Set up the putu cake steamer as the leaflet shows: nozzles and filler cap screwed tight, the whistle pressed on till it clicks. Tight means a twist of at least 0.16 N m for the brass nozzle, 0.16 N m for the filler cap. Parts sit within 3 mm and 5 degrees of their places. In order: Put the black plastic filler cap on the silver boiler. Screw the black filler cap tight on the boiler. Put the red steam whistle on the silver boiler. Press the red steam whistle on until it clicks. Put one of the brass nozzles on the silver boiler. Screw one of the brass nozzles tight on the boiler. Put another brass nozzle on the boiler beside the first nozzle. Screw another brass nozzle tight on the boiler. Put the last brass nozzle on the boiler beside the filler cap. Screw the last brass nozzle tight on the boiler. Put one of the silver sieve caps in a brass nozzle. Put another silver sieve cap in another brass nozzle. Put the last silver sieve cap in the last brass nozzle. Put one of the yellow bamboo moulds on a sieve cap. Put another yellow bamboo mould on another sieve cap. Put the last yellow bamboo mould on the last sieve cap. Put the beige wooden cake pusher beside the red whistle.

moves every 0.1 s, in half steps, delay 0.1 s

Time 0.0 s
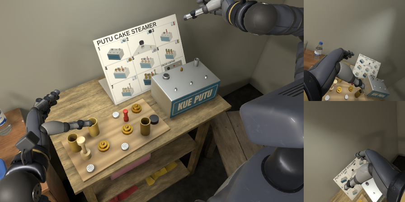C548 R533588424417541537539495592096t515488623i521606624m504606625r487607622l472604602e627601419 L454614345555532577577515438096t515512623i521394624m504394625r487393622l472396602e455682279

hold
B500500506
B500500520
R498500499 L500500498 B500500539
L497500495 B500500553
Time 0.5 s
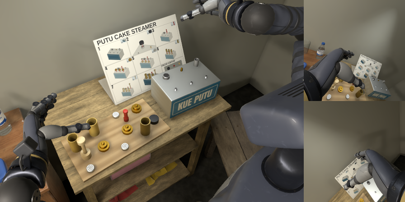C548 R528588423415541533535496594096t515488623i521606624m504606625r487607622l472604602e624601420 L452614340552533579579515441096t515512623i521394624m504394625r487393622l472396602e455682276

B500500559
B500500555
B500500545
B500500528
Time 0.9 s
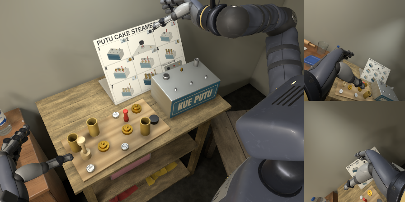C548 R506588412411541519518495598096t515488623i521606624m504606625r487607622l472604602e602601426 L446614318538532587588515455096t515512623i521394624m504394625r487393622l472396602e460682256

L503500503
R503500503 L501500506
hold
hold
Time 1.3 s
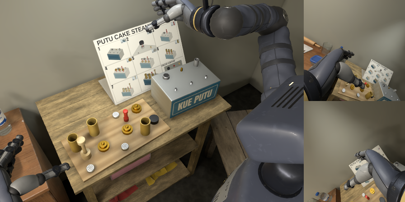C548 R503588410410541516515495599096t515488623i521606624m504606625r487607622l472604602e596601427 L445614314535532588590515458096t515512623i521394624m504394625r487393622l472396602e462682250

hold
hold
hold
Ri501500500r500487501l500497502
Ri502500500m501500500r500460494l502476507
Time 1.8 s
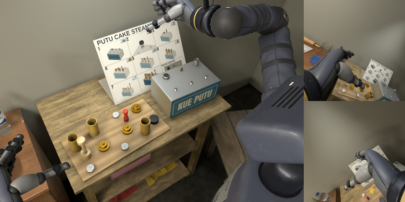C548 R503588410410541516515495599096t515488623i521606624m504606625r487607622l472604602e596601427 L445614314535532588590515458096t515512623i521394624m504394625r487393622l472396602e462682251

Rm502500500r502439468l506444494
Ri502500500m502500500r503449451l507439465
Rr502475452l504461454
Rr501495473l502490464
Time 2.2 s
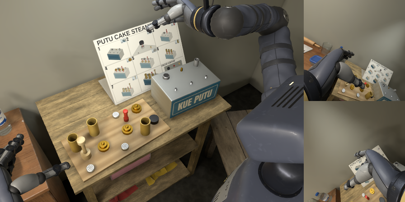C548 R503588410410541516515495599096t515488623i523605624m506606625r489545593l477549597e596601427 L445614314535532588590515458096t515512623i521394624m504394625r487393622l472396602e462682251

Rl500500488
Rl501500497
Rl501500498
R497504497496498501500
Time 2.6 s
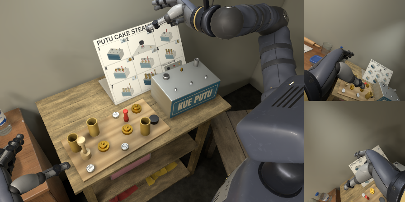C548 R503588410410541516515495599096t515488623i524605624m506606625r490540566l479538562e596601427 L445614314535532588590515458096t515512623i521394624m504394625r487393622l472396602e462682251

R492510492492494500500
R488516486487490499500
R485520479482486500500l500501499
R481524472476482502500e501510504
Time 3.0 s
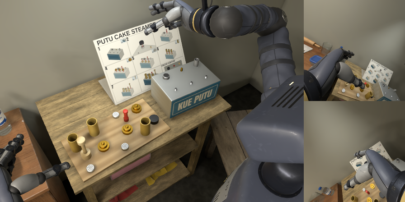C548 R501591408410542508510503599096t515488623i524605624m506606625r490540566l479538561e596602428 L445614314535532588590515458096t515512623i521394624m504394625r487393622l472396602e462682251

R481528465469480501500e503510503
R481532457463478501500e503514505
R479532447457476500500e499516506
R482528441451474502500e498520507
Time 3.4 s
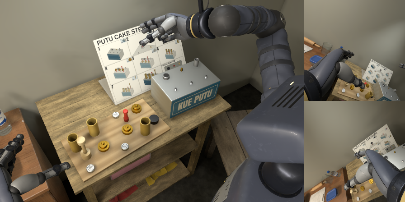C548 R497598398410540483494528596096t515488623i524605624m506606625r490540566l479539560e596605429 L446614314535532588590515458096t515512623i521394624m504394625r487393622l472396602e462682251

R486524433445472501500e500524508
R491518428437472503500e502526508
R498508424429474503500e502530508
R504494423422476500500e504528507
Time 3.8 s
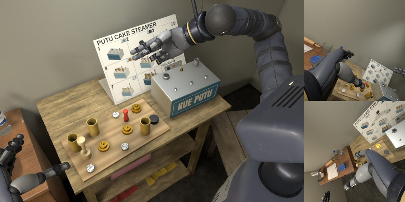C548 R494601382416523451476566571096t515488623i524605624m506606625r490540566l479539560e595609431 L445614314535532588590515458096t515512623i521394624m504394625r487393622l472396602e462682251

R507480426415476498500e501528506
R513464433411478497500e501530506
R515448445404480494500e506532507
R517434461397484492500e508532506
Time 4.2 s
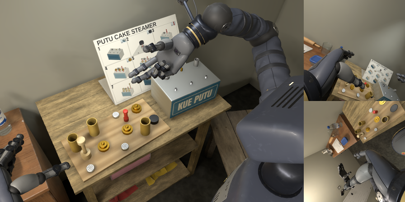C548 R496594365426485435471595511096t515488623i524605624m506606625r490540566l479539560e596616432 L445614314535532588590515458096t515512623i521394624m504394625r487393622l472396602e462682251

R516422480393486491500e506538507
R512422497390486490500e505536505
R502432510392488487500
R493446522396490488500
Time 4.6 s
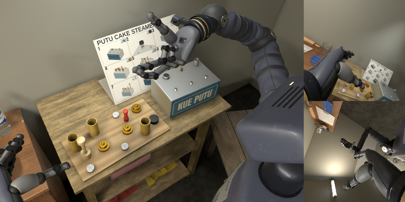C548 R499576363428444458480574435096t515488623i524605624m506606625r490540566l479539560e597622433 L445614314535532588590515458096t515512623i521394624m504394625r487393622l472396602e462682251

R486462534400492485500
R479476550401496481500
R475492566400500479500
R471512577402502476500
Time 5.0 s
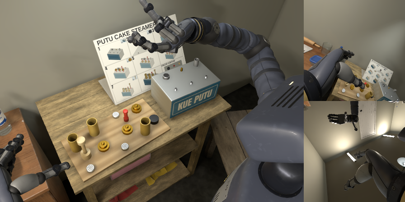C548 R495569374421439503489509401096t515488623i524605624m506606625r490540566l479539560e595631434 L445614315535532588590515458096t515512623i521394624m504394625r487393622l472396602e462682251

R467532584403504474500e489548498
R465554587407508471500e491548498
R467576584410510468500e497542497
R473592576412512470500
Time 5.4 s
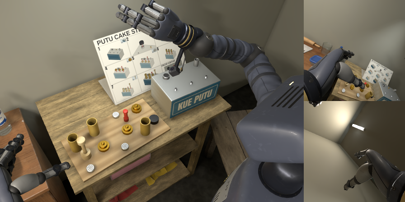C548 R487579394412474540480443420096t515488623i524605624m506606625r490540566l479539560e594640434 L445614315535532588590515458096t515512623i521394624m504394625r487393622l472396602e462682251

R480606569418516468500
R488616561424518465500
R497622548427518464500e501532494
R507626537434520465500e500536492
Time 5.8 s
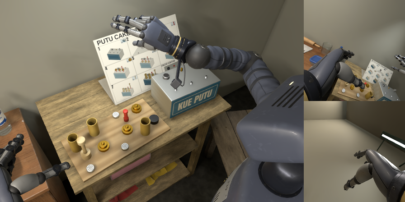C548 R483605409418526551455416470096t515488623i524605624m506606625r490540566l479539560e595648433 L445614315535532588590515458096t515512623i521394624m504394625r487393622l472396602e462682251

R514626525440520463500e500532492
R523618517446520464500e500526492
R529610507453520466500
R533602502459520467500
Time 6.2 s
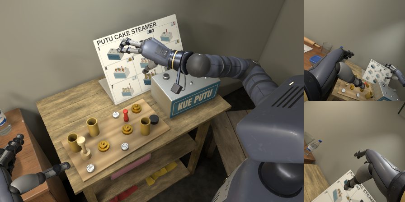C548 R488634414437567540432428515096t515488623i524605624m506606625r490540566l479539560e595655431 L445614315535532588590515458096t515512623i521394624m504394625r487393622l472396602e462682251

R534592498463518468500e501520494
R535580493468516471500e501522494
R535568492475514473500e499516494
R533556492480512478500e503514495
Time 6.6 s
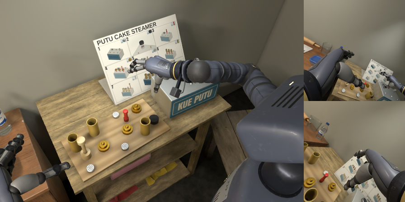C548 R497655413460588526422452541096t515488623i524605624m506606625r490540566l479539560e597660430 L445614315535532588590515458096t515512623i521394624m504394625r487393622l472396602e462682251

R529546491483510481500
R523536494486508485500
R517524496491506488500
R511512495494504493500
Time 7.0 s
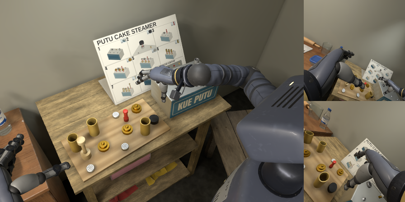C548 R503665411473595517420468551096t515488623i524605624m506606625r490540566l479539560e598662429 L445614315535532588590515458096t515512623i521394624m504394625r487393622l472396602e462682251

R503504497
hold
hold
R500516500499498496500t500505501i500491501m500494500 L510500483
R500532500498496492500t500512501i500485501m500488500 L521500466
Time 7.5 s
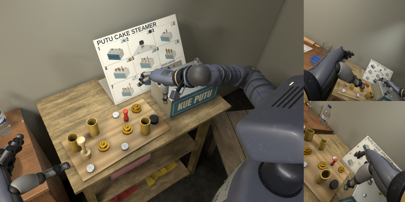C548 R504666410475596516420471553096t515488623i524605624m506606625r490540566l479539560e598662429 L445614314535532588590515458096t515512623i521394624m504394625r487393622l472396602e462682251

R502538500496494491500i500486500m500488500 L526500455
R502540501496494491500t500513500i500489500m500488500 L529500452
R502546501495494489500t500513500i500489500m500488500 L531500449
R500548502495494489500t500512500i500494500m500488500 L531500449
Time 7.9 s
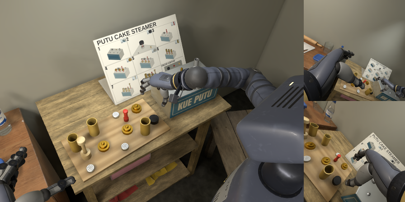C548 R504674410481597513416477550075t515501624i524589625m506593625r490540566l479539560e600664428 L451614305535532588590516459096t515512623i521394624m504394625r487393622l472396602e464683246

R500546502493494489500t500506500i500495500m500495500 L529500450e512500458
R502546500493494489500t499500500i500499500 L529500450e515500453
R502546500495492489500t500504500i500496500m500498500r500500499l500500499 L528500454e514500466
R500546502496492491500t500502500i500499500r500500499l500499500 L524500461e515500468
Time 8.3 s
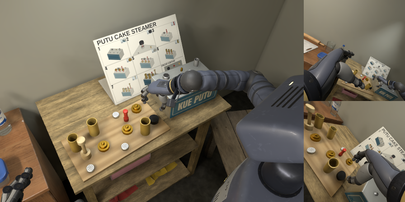C548 R505684410489599507413487547057t515511624i524581625m506583625r490540566l479539560e602666427 L457614294535532588590515459096t515512623i521394624m504394625r487393622l472396602e466683238

R500544502494494491500t501506500i500497500m500497500l500500499 L516500473e513500468
R502540500494496491500t500500501i500501500m500499500r500500501l500500501 L510500481e510500473
R500534500496496493500t500499500 L506500490e506500484
R500530500497496495500
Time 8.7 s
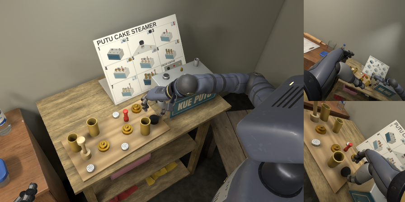C548 R506694410496600503410495543050t515515624i524579625m506581625r490540565l478539559e603668426 L461614288535532588590516458096t515512623i521394624m504394625r487393622l472396602e469683231

R500524500497496495500
R500516502
R500508502500498498500
hold
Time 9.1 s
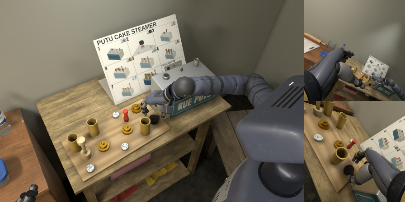C548 R506700410500600500409500540053t515513624i524580625m506581625r490540566l478539560e603669425 L462614287535532588590515458096t515512623i521394624m504394625r487393622l472396602e470683230

R500498500500500500500
hold
hold
hold
R501510498
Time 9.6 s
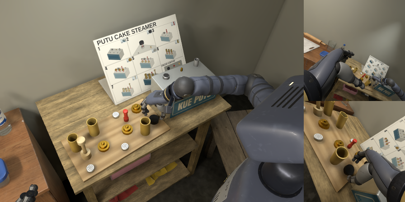C548 R506700410500600500408500540053t515512624i524580625m506581625r490540566l478539560e603669425 L462614287535532588590515458096t515512623i521394624m504394625r487393622l472396602e470683230

R501522498
R500526500
R500526502t500504500i500496500m500496500
R500520500t500505500i500495500m500495500
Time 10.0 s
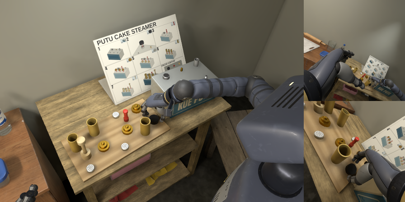C548 R506704410500600500408500540053t515512624i524580625m506581625r490540566l478539560e604670424 L462614287535532588590515458096t515512623i521394624m504394625r487393622l472396602e470683230

R500512500t500505500i500495500m500495500
R500506500t500504500i500495500m500495500
Rt500504500i500495500m500495500
Rt500504500i500495500m500495500
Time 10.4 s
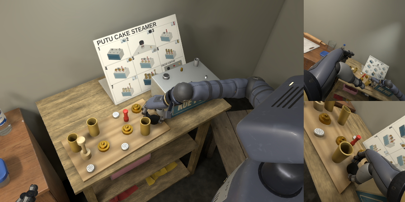C548 R506707410500600500408500540041t515518624i524574625m506574625r490540566l478539560e605671424 L462614287535532588590515458096t515512623i521394624m504394625r487393622l472396602e470683230

Rt500504500i500495500m500495500
Rt500501500i500499500m500499500
Rt500508499i499497499m500497499r500500499l501500498
R502498500t501515497i499495499m500495498r500500497l501500497
R502484500501498504500t501518496i499492498m500492497
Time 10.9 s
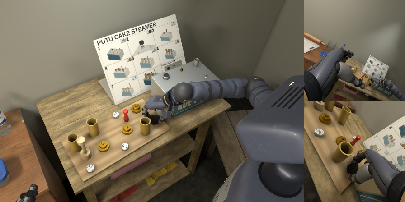C548 R506707410500600500408500540037t515519625i524571625m506572626r490540566l479539560e605671424 L462614287535532588590515458096t515512623i521394624m504394625r487393622l472396602e470683230

R502468500504496507500r500500497l501500497
R502458500509490510500t501517496i499490498m500490497r500500497
R501452498512482516500l501500497
R503450497514476517500r500500497
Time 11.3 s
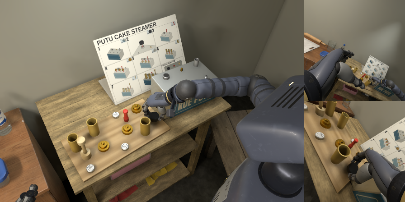C548 R506701410495600504407494536035t515521624i524571625m506571625r490540562l479539556e607669425 L462614287535532588590515458096t515512623i521394624m504394625r487393622l472396602e470683230

R504452499516474517500
R505452503516472517500t501518496r500501497l500500498
R506454507515472513500
R505456513514472507500
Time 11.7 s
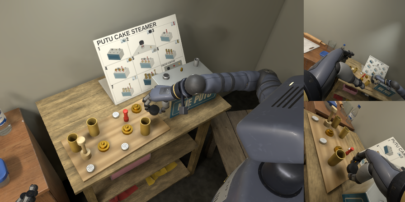C548 R506690411481597513403479516035t515521624i524570625m506571625r490540559l479539554e614662426 L462614287535532588590515458096t515512623i521394624m504394625r487393622l472396602e470683230

R507458519510472500500r500501498l500501499
R508460525509474496500
R509462529509474494500
R510468535509474494500r499501499l500501499
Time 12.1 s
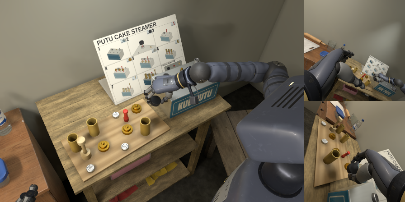C548 R507680415476596518403477493035t515521624i524570625m506571625r490541557l479540552e619654427 L462614287535532588590515458096t515512623i521394624m504394625r487393622l472396602e470683230

R511474538509474494500
R512480542509472494500
R513484544509472494500
R515490546510474491500
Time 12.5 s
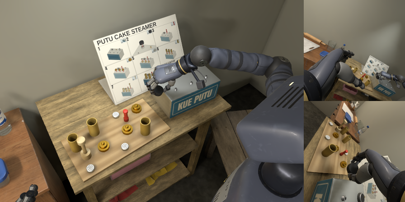C548 R510674423477595520405483472035t515521624i524570625m506571625r490542556l478541551e620649428 L462614287535532588590515458096t515512623i521394624m504394625r487393622l472396602e470683230

R515492546510474491500
R513494546503474489500
R512494549498472484500
R510496549493472481500
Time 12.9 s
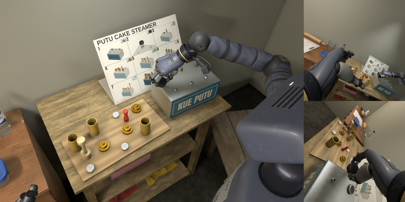C548 R513672433480596520412491453035t515521624i524570625m506571625r490542556l478541551e618649429 L462614287535532588590515458096t515512623i521394624m504394625r487393622l472396602e470683230

R510496549490472478500
R512498549489474478500
R511502547485476481500
R509508537486480483500
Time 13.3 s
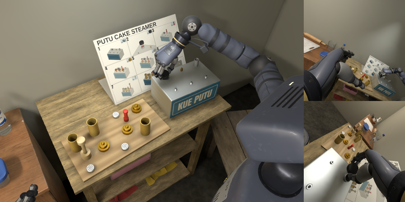C548 R516672444491599510424500436035t515521624i524570625m506571625r490542556l478541551e605650431 L462614287535532588590515458096t515512623i521394624m504394625r487393622l472396602e470683230

R507512527487488487500
R504510516
hold
R502500500502500500500
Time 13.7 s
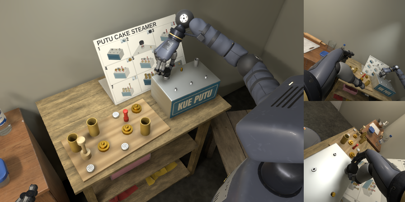C548 R518674450500600500431499428035t515521624i524570625m506571625r490542556l478541551e596650432 L462614287535532588590515458096t515512623i521394624m504394625r487393622l472396602e470683230

hold
hold
R502504501
R504508501
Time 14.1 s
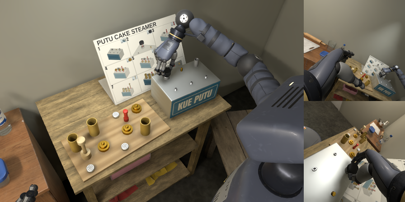C548 R518674450500600501431500428035t515521624i524570625m506571625r490542556l478541551e596650432 L462614287535532588590515458096t515512623i521394624m504394625r487393622l472396602e470683230

R502510500
R500510500
R500512500
R500512500
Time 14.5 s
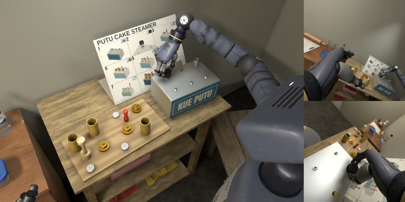C548 R519676450500600501431500428035t515521624i524570625m506571625r490542556l478541551e597651432 L462614287535532588590515458096t515512623i521394624m504394625r487393622l472396602e470683230

R500510500
R500510500
hold
hold
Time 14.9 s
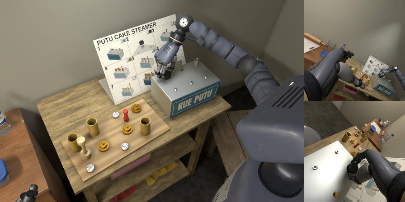C548 R519678450500600501431500428035t515521624i524570625m506571625r490542556l478541551e597652432 L462614287535532588590515458096t515512623i521394624m504394625r487393622l472396602e470683230

hold
R500502500500522498500e523492501
R500502500500548498500
R502502501500574500500
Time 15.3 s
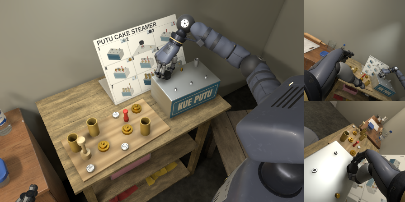C548 R519678450501600500423501437035t515521624i524570625m506571625r490542556l478541551e599651432 L462614287535532588590515458096t515512623i521394624m504394625r487393622l472396602e470683231

R502502501500592502500
R500502502500598502500
R500502502500596500500
R502502500500596500500
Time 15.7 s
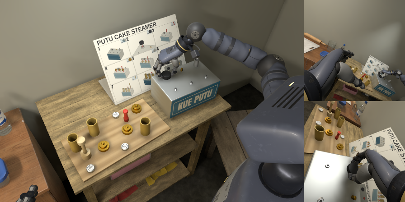C548 R518678450500600500400500499035t515521624i524570625m506571625r490542556l478541551e614649430 L462614287535532588590515458096t515512623i521394624m504394625r487393622l472396602e470683230

R502502500500596500500
R502502501500598500500
R502502501500600500500
R502502500500602500500
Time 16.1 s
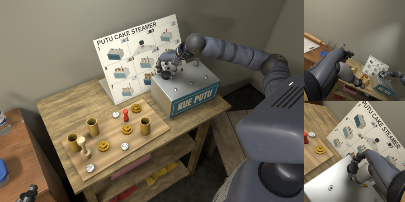C548 R518678450500600500425500566035t515521624i524570625m506571625r490542556l478541551e617648429 L462614287535532588590515458096t515512623i521394624m504394625r487393622l472396602e470683230

R502502500500602498500
R502502500500602498500e409522508
R502502500500600498500
R501500498499584496500e428472509
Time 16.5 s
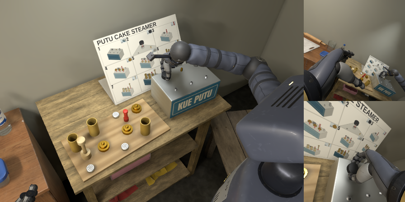C548 R518679450499600500492500600035t515521624i524570625m506571625r490542556l478541551e601653431 L462614287535532588590515458096t515512623i521394624m504394625r487393622l472396602e470683231

R501500496500564498500e456424515
R501500498500552498500e468410512
R501500498498550499500e466416506
R501502498498564499500e454412499 Le500500498
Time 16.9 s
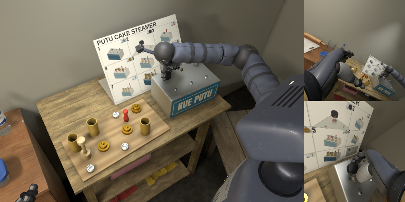C548 R518679450500600500540500592035t515521624i524571625m506571625r490542556l478541551e589641433 L462614287535532588590515458096t515512623i521394624m504394625r487393622l472396602e470683231

R501502498498580500500t501516497r500501499l500501500e438412490
R501500498500568500500t500508499i499495499m500496499r500501500e454438489
R501498498498536500500t499500500i500501500m500501500r500499500l500499500
R501500498498512500500t500499500i500502500m500502500r500499500l500499500e489486497
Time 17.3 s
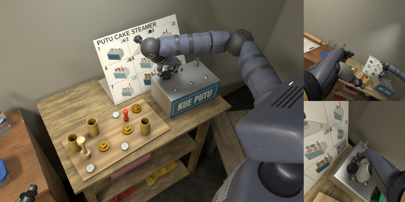C548 R518679450500600501578500562035t516521624i524571626m506571625r490543556l478542551e579624432 L461614287535532588590515458096t515512623i521394624m504394625r487393622l472396602e470683230

R501500498t500498500i500503500m500503500 L502498500
R500498498500486500500t500497500i500503500m500503500e506482499
R500500500500464498500m500503500e522468499
R500498500498438500500t500499500i500502500r500500501l501500501e544468502
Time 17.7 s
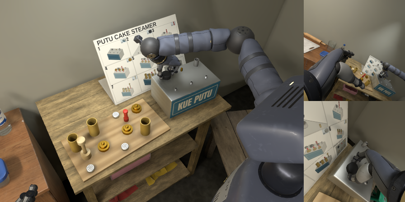C548 R518679450500600500575500566042t516518624i525575626m506575625r490541556l478541551e578621432 L462614287535532588590515458096t515512623i521394624m504394625r487393622l472396602e470683230

R502498500498416500500r500499504l501498503
R502500500500404500500i499501500r500501505l501499505
R500500500500400500500r500499506
R500500500500400500500l500500502
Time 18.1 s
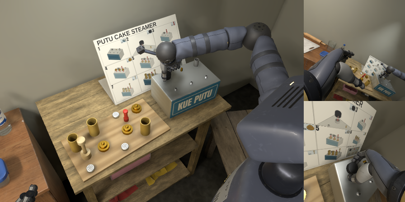C548 R519679450500600500519500598044t516517624i524576626m506576625r490541560l478539555e591618433 L462614287535532588589515458096t515512623i521394624m504394625r487393622l472396602e470683230

R500498500500400502500r500499504l500500502
R500498500499400502500r500500502
R500500500498400500500t499500500r500500502e575518486
R500500500500406500500l501500502
